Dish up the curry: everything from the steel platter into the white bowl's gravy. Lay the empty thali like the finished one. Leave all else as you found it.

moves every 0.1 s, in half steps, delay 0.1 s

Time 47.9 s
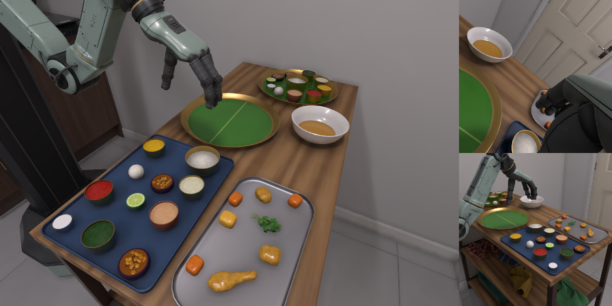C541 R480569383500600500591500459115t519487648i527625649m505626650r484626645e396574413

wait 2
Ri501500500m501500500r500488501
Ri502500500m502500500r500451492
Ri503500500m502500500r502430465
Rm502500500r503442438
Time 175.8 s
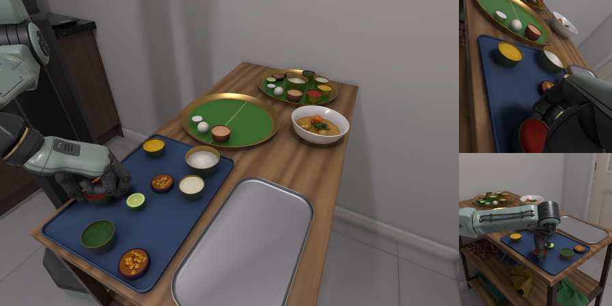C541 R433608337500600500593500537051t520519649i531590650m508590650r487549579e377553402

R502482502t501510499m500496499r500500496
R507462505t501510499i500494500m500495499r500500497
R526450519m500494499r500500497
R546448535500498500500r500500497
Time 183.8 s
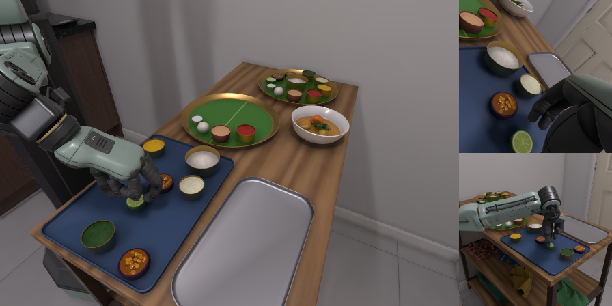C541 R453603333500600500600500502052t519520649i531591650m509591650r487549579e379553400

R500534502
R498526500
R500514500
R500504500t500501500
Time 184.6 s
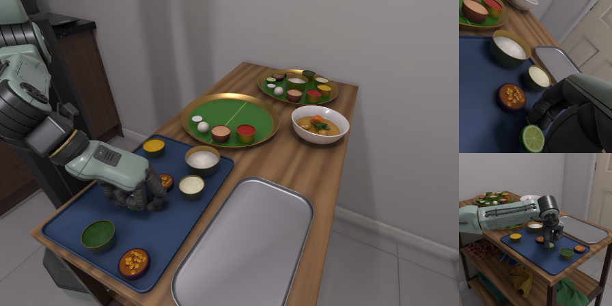C541 R454610333500600499600500502050t519522649i531591650m509591650r487549579e379553401

Rt500505500i500494500m500495500
Rt500505500i500494500m500495500
Rt500504500i500494500m500495500
Rt500504500i500494500m500495500
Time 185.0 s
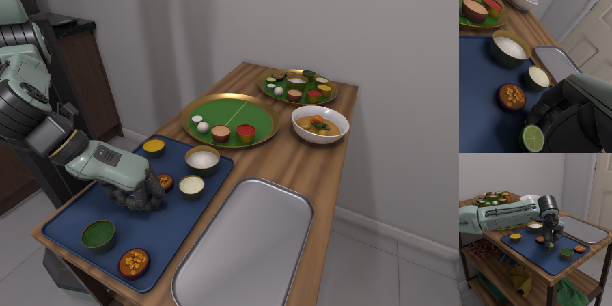C541 R454609333500600499600500502037t519527649i531582650m509584650r487549579e379553401

Rt500499500i499499500m500495500
Rt500502499i499497499m500499499
Rt501507499i499496499m500499499r500500499
Rt501510498i500495499m500499499r500500496
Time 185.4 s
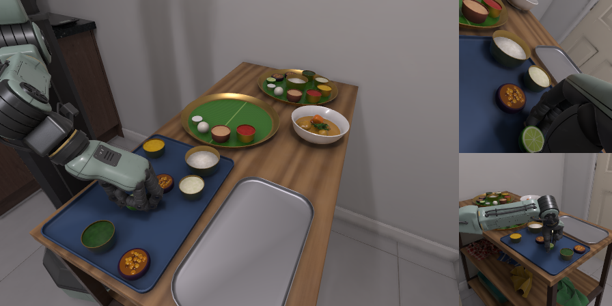C541 R454609333500600499600500502034t519527649i531580650m509581650r487549579e379553401

R500488502m500498499
R503470506t500507499r500500496
R507458525m499497499r500500497
R515454555500498500500r500500497
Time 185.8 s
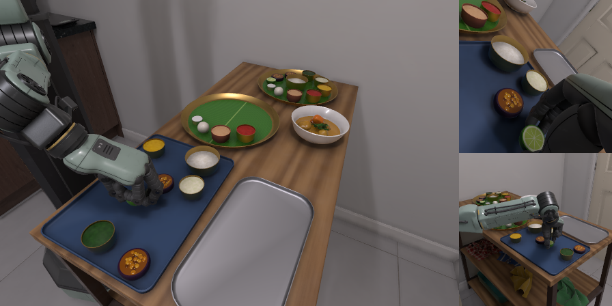C541 R454605334500600499600500502033t519529649i531580650m509581649r487549575e379553401

R520462582502490500500t501507499r500501497
R524474598502480500500
R527488606502476500500r500501498
R529496605502474500500
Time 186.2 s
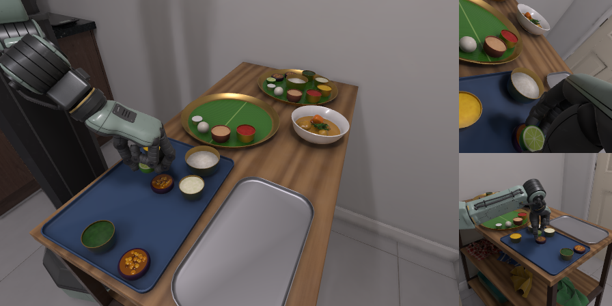C541 R459598353500600499599501512032t519529649i531580650m508580649r487550571e375553408

R529498605502472500500r500501498
R527500606502472498500
R527500608502474498500
R529500607502474500500
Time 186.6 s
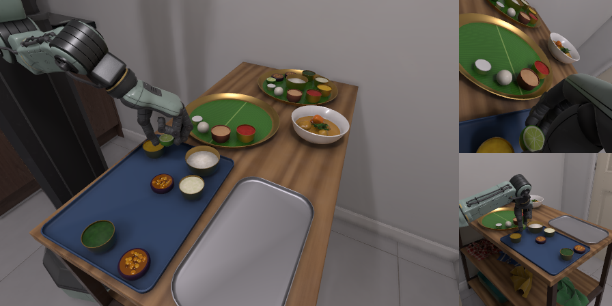C541 R465597376500600498595501532032t519529649i531580650m508580649r487551569e370553412

R529502607504472500500
R529502605504472498500
R529500605502472498500
R527500606502472500500
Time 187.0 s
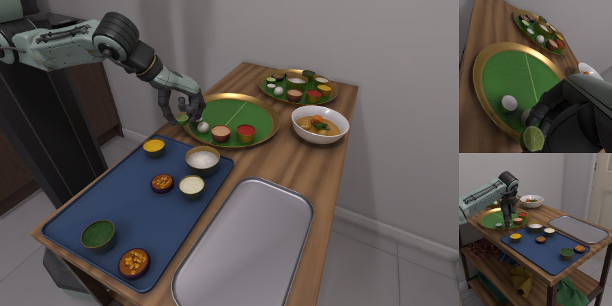C541 R471597400500600499586501551032t519529649i531580650m508580649r487551569e368553411

R527502606504476500500
R528504601504480500500
R524504584504486500500
R517508560
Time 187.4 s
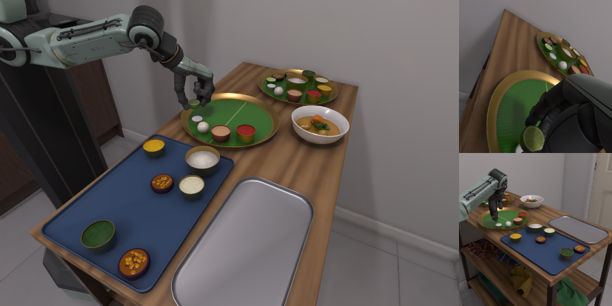C541 R477598422499600499576501565032t519529649i531580650m508580649r487551569e372553408

R510506537502498498500
R504504516
hold
hold
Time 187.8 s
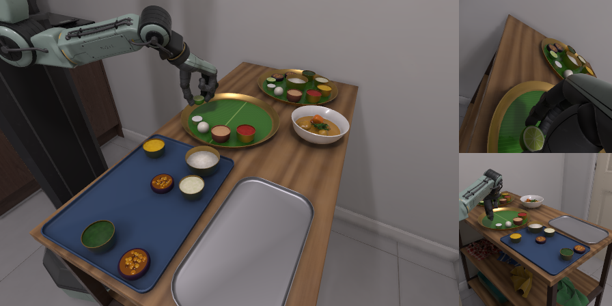C541 R479599429500600500575500566032t519529649i531580650m508580649r487551569e374553408

R500514500502500500500
R502528500
R502536500t500507499m501498500
R500538500
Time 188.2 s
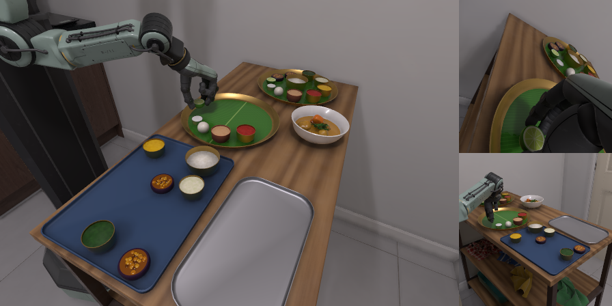C541 R479603429500600501575499566032t519529649i531580650m508580649r487551569e374553408

R500532500
R500524500
R500512500
hold
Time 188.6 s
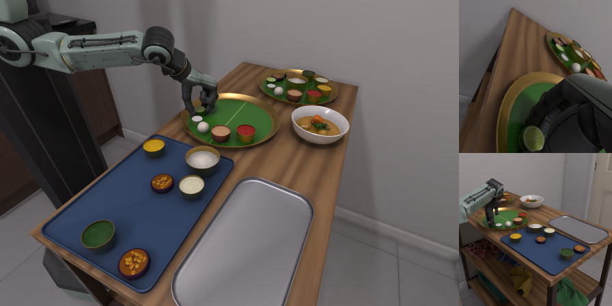C541 R479609429500600501575500566032t519529649i531580650m509581650r487551569e374553408

hold
Rt500503499i499498499m500499499
Rt501500500i500499500m500499500
Rt500499500i500501500m500501500
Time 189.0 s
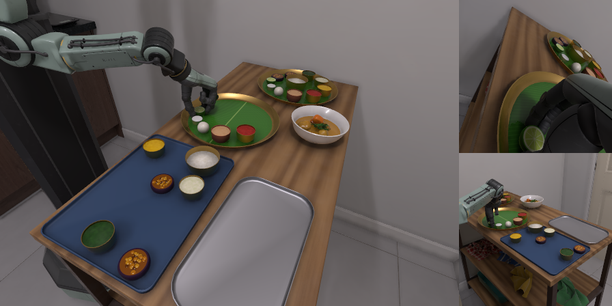C541 R479610429500600501575499566033t519528649i531580650m509581650r487551569e374553408

hold
Rt500499500i500501500m500502500
Rt500499500i500502500m500502500
Rt500495500i500505500m500505500r500500501
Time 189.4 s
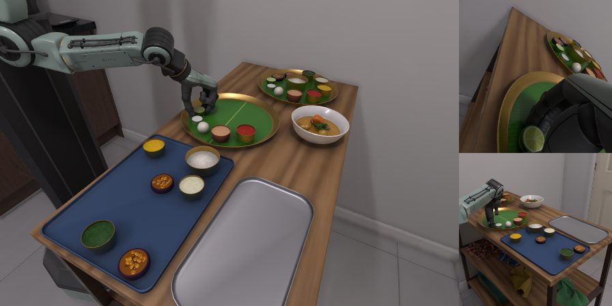C541 R479609429500600501575499566036t519527649i531581650m509583650r487551569e374553408

Rt500493500i500509500m500508500r500499505
Rt500491500i500511500m500510500r500499506
Rr500499507
Rt501497500r500499505
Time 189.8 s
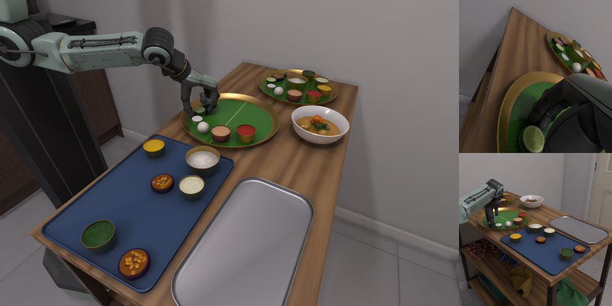C541 R479609429500600501575499566054t519519649i531592650m509592650r487550574e374553408

Rr500499504
hold
Ri499500500
hold
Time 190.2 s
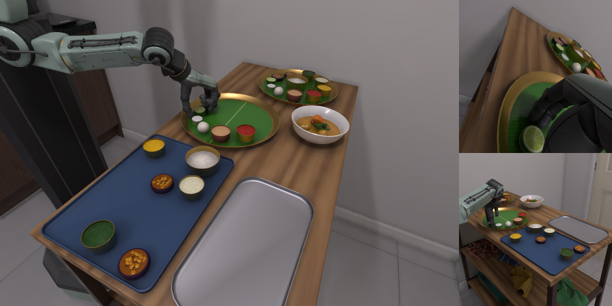C541 R479609429500600501575499566058t520517649i531594650m509594650r487548579e374553408

hold
R500490500
R500470500
R499452488
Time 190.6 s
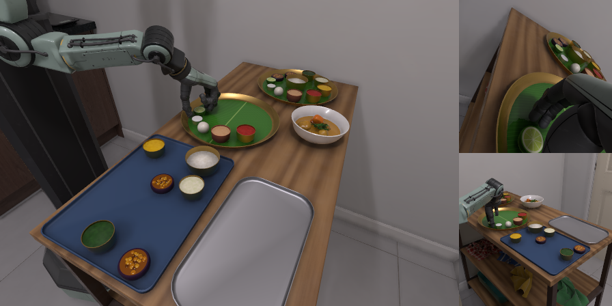C541 R479608429500600501575499566058t520517649i530594650m509594650r487548579e374553408

R496442470
R494446446
R490462421500498502500
R488478403
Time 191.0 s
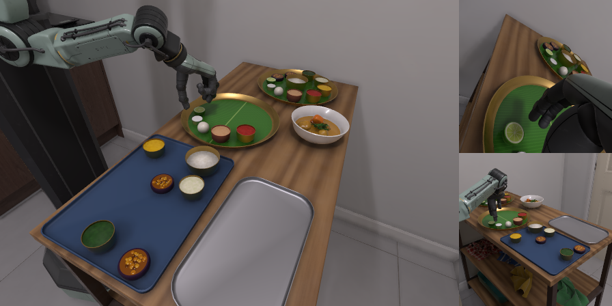C541 R478596420501600501575499566058t520517649i530594650m509594650r487548579e374553408

R488492397498496502500
R487498395498494500500
R487500393
R485502393498496502500
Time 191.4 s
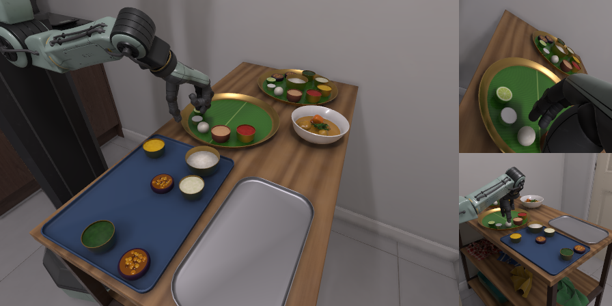C541 R475594397501600501573499569058t520517649i530594650m509594650r487548579e378553406

R487500393498494502500
R487500393
R487502393498496502500
R487502395498494502500
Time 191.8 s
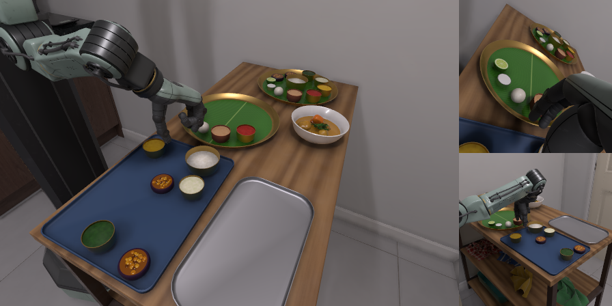C541 R472594374501600501571499571058t520517649i530594650m509594650r487548579e385552400

R487500393
R487500393498496500500
R487500393498494500500
R487500393
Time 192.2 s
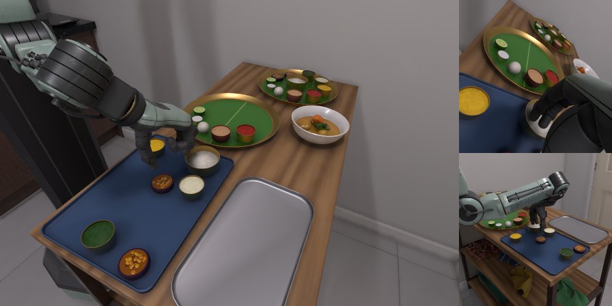C541 R469594351501600501568499573058t520517649i530594650m509594650r487548579e393550388

R487500395498496502500
R488500397498496502500
R487498395498496500500
R487498395498496500500
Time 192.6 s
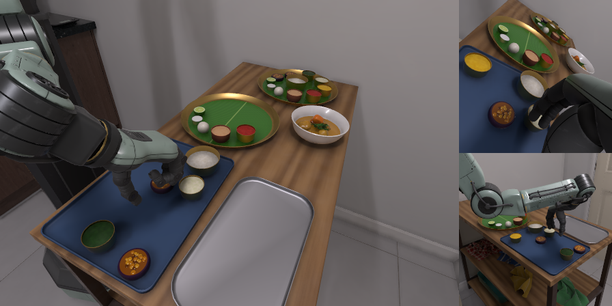C541 R466594327500600501565499576058t520517649i530594650m509594650r487548579e400543372

R487498395498496500500
R486500401498496500500
R488502413
R491502425498498500500
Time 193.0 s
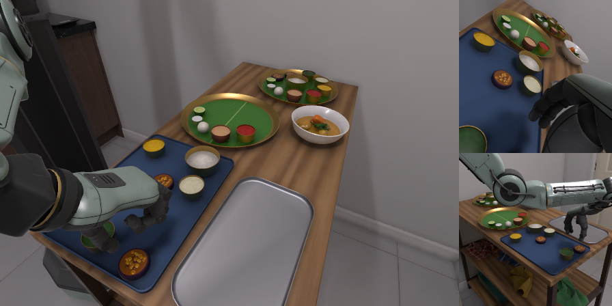C541 R463594305500600501563499578058t520517649i530594650m509594650r487548579e405532354

R493504442
R495506458
R498504480
hold
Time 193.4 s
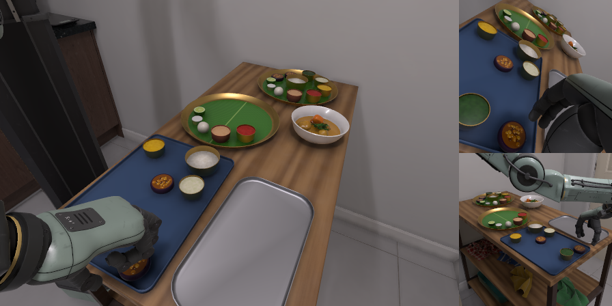C541 R462595293500600501562499578058t520517649i530594650m509594650r487548579e408520340

hold
R500500502498500500500
hold
R502502502t500499500i500502500m499502500
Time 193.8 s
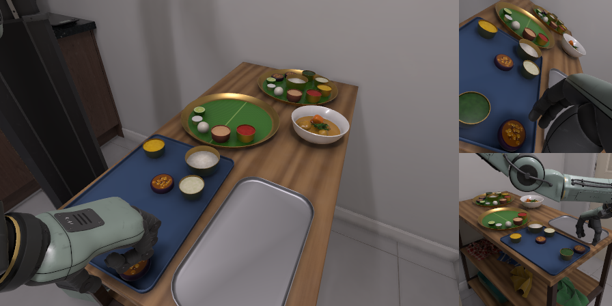C541 R462595293500600500562500578058t520517649i530594650m509594650r487548579e408520340

R501510512t500497500i500504500m499504500
R501520522m500504500
R502534530
R504542530m500501500
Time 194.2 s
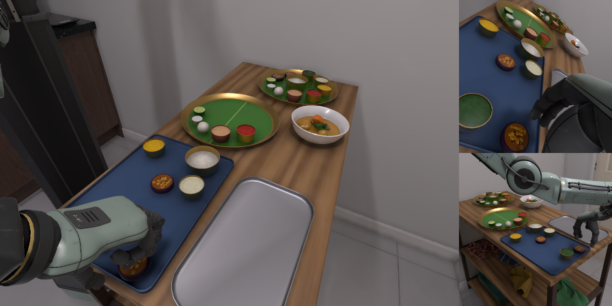C541 R462599296500600500562500578064t519515649i530598650m508598650r487548579e408522343

R502544520t500499500
R499538506
R498528500
R498522500
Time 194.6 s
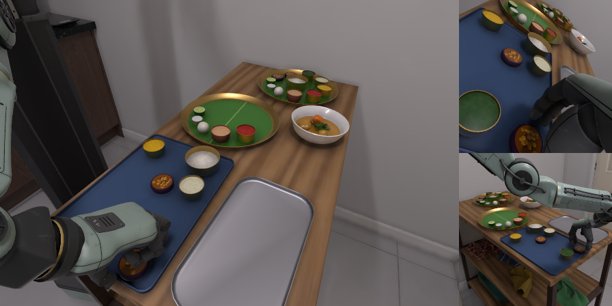C541 R462608300500600500562500578065t519514649i530598650m508598650r487548579e408524344

R500512500
hold
hold
hold
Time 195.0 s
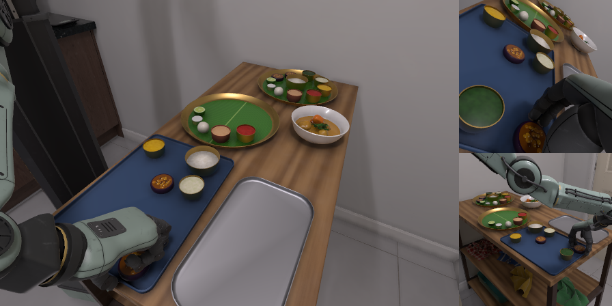C541 R462610300500600500562500578066t519514649i530598650m508599650r487548579e409522343

Rt500504500i500497500m500496500
Rt500505500i500495500m500495500
Rm500495500
Rt500499500i500495500m500495500
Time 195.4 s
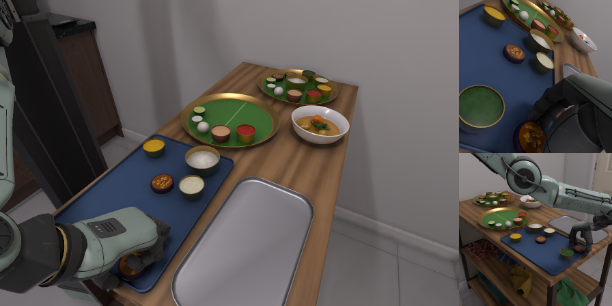C541 R462610299500600500562500578060t519516649i530594650m508594650r487548579e409522343

Ri500494500m500495500
Ri500494500m500495500
Ri500493500m500495500
Ri500499500m500495500
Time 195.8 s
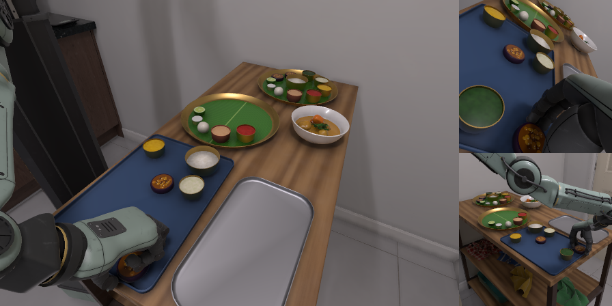C541 R462610300500600500562500578055t519514649i531589651m508589650r487548579e409522343

Rt500504499i500497499m500499499
Rt501508499i500496499m500499499r500500498
R500488500t501508499r500500496
R500468504t501508500i499495499m500496499
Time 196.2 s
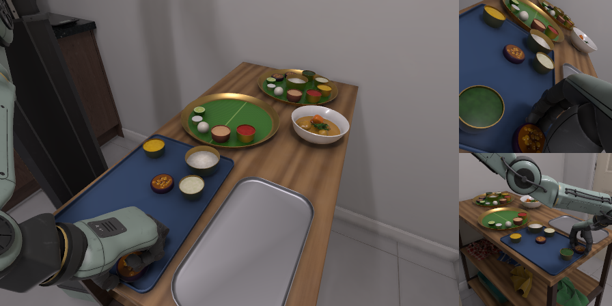C541 R462610300500600500562500578052t519517648i531587650m508587650r487548578e409522343

R504458518t500506500i499494499r500500496
R506460536t500504500i500495500m500496500r500500497
R508464547500502502500t500503500i500496500m500497500r500500497
R511470559500504502500t499500500i500501500m500501501r500500506
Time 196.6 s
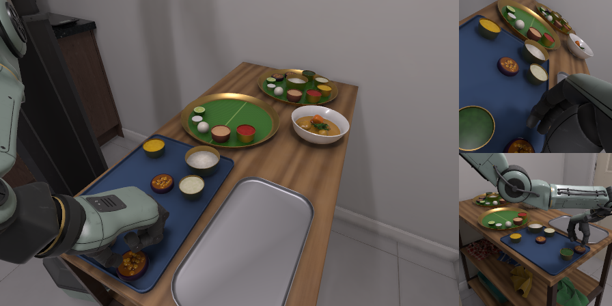C541 R463601304500600499563501578038t520525648i530581650m508583649r487548573e406529350

R513478575502506500500t499502501i500499501m500499501
R515486589502510500500t500504501i500497501m500497501
R518492601502512500500t500505500i500495500m500495500
R519498608502514500500t500507500i500493500m500495500
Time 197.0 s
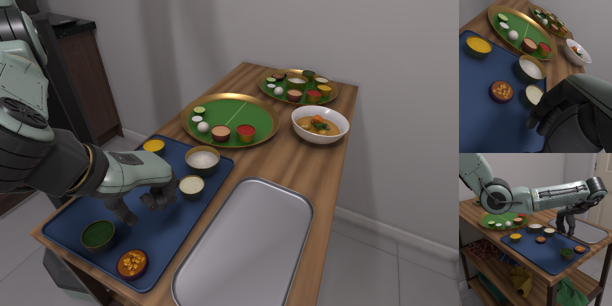C541 R466596321500600499567501574033t520528649i530578651m508580650r487548579e402539365

R519502610502516500500t500506500i500494500m500495500
R519502610502516500500t500505500i500494500m500495500
R519502608500514500500t500505500i500493500m500495500
R519502607500514498500t500505500i500493500m500495500
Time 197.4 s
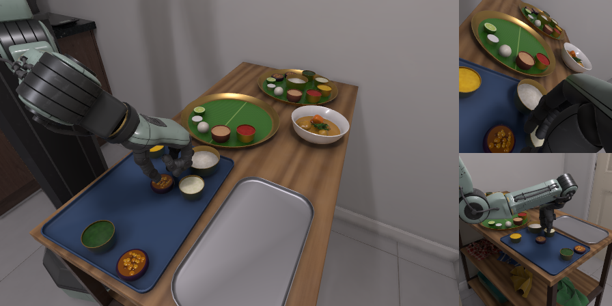C541 R470596346499600499576501565019t520534649i530571650m508574650r487548580e395548383

R519502607502516498500t500506500i500493500m500495500
R519500607502516500500t500506500i500495499m500495500
R519500607502514500500t500506500m500495500
R519502607502514498500t500506500m500495500
